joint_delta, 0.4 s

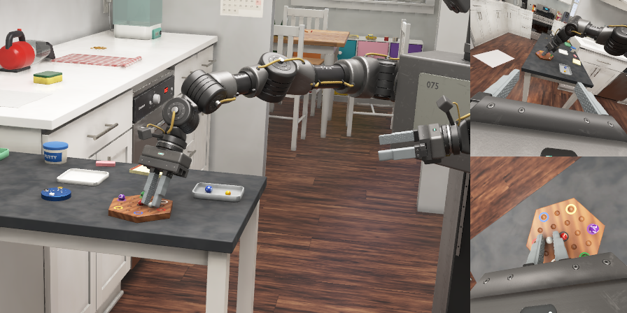R joints 96 15 -121 26 -48 26 -76, 825 -320 852, 48 13 -87, 25 -97 0, 18. L joints 61 43 -42 137 -51 -28 -75, 507 74 1020, 58 -79 -22, -80 -60 4, 110. Torso joints 595. Camera 1852 1031 1426, -66 -70 -26, -73 68 5

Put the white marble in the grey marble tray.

R500499498497500503500490 L500500500500500500500500
